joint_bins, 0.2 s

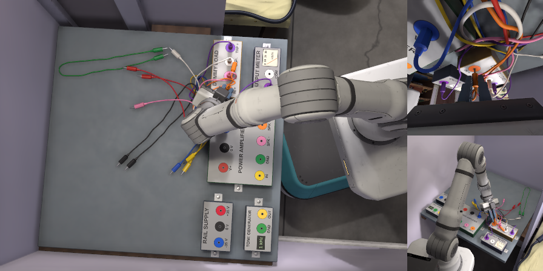R joints 10 39 115 144 -58 -25, 428 -181 74, -46 -43 -78, 68 -73 -1, 11. Torso joints 507. Base. Camera 551 51 1427, -2 -9 -100, -96 27 -1

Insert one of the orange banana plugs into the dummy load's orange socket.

128 131 128 127 130 130 0 128 128 128 128
